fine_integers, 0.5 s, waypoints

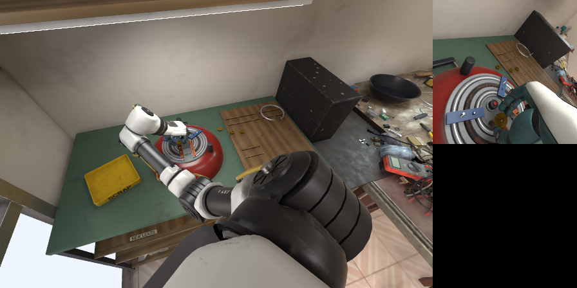R 476 -343 143, 0 0 -100, -23 -97 0, 28, tips 14 25 124, 24 68 126, 6 68 125, -10 40 65, -22 39 59. Base. Head -51 51. Camera 40 -62 732, 40 -49 -78, -78 -63 0
47624,-34283,14314,31175,-3639,22,2795,1440,2516,12439,2384,6837,12576,600,6786,12546,-952,4015,6550,-2166,3933,5926,0,0,0,-8902,8883

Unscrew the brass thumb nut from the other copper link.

47473,-34300,14332,31080,-4259,-51,2058,1540,3016,12439,2384,6237,12576,600,6286,12546,-951,4015,6559,-2147,3935,5898,17,11,5,-8898,8883
